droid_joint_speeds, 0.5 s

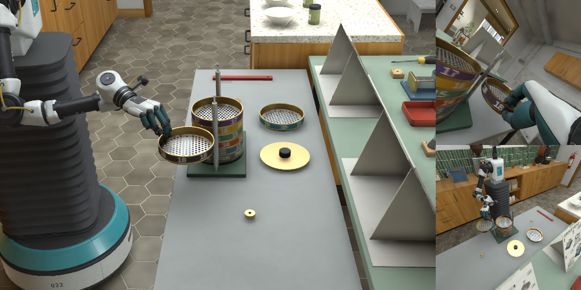R joints 0 35 102 -28 -57 69, 489 -515 147, 40 -40 -82, 58 -59 57, 0, tips 14 38 124, 23 53 125, 6 54 125, -10 42 56, -22 41 51. Torso joints 328. Base. Camera 532 -1734 878, 7 84 -54, 99 -10 -2

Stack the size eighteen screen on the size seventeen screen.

[-0.12, -0.18, 0.81, 0.08, -0.47, -0.48, 1.00, 0.000, 0.000, 0.000, 0.000, 0.000, 0.000, 0.000, 0.000, 0.000, 0.000, 0.000, 0.000, 0.000, 0.000, 0.000, 0.000, 0.000, 0.000, 0.000]
